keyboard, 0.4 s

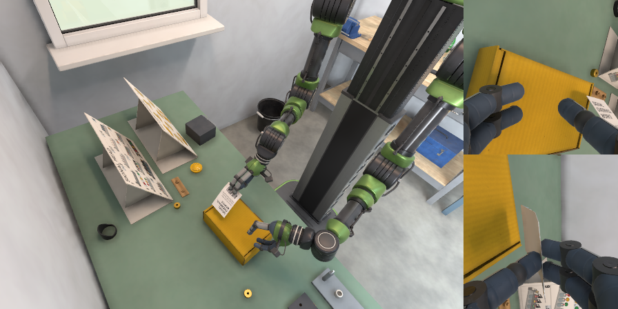R 78 840 538, -66 48 -58, -36 -88 -32, 0, tips 0 -7 144, 12 7 146, -12 6 147. L 150 874 368, -63 75 17, -62 -63 47, 31, tips 0 24 145, 12 -23 147, -12 -23 146. Base. Camera 1829, 6 76 64, 100 -8 0

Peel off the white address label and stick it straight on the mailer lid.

R> d26 f1 s32 L> s1
